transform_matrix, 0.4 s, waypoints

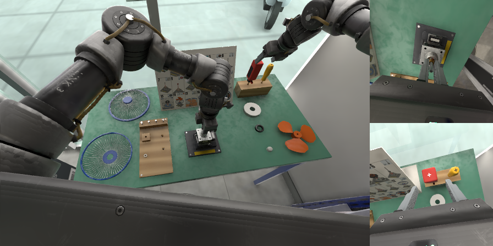R 777 -295 260, 45 12 -88, 26 -97 0, 70. L 450 -42 127, 0 0 -100, -97 -26 0, 13. Camera 119 7 698, 53 6 -85, 11 -99 0
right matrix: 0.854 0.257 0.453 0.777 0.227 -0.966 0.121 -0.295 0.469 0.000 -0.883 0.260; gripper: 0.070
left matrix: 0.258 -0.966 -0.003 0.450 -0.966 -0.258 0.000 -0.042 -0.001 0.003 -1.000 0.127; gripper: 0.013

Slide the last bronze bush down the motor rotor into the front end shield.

right matrix: 0.853 0.259 0.454 0.776 0.230 -0.966 0.120 -0.295 0.469 0.002 -0.883 0.260
left matrix: 0.259 -0.966 0.000 0.451 -0.966 -0.259 -0.002 -0.043 0.002 0.000 -1.000 0.118; gripper: 0.000
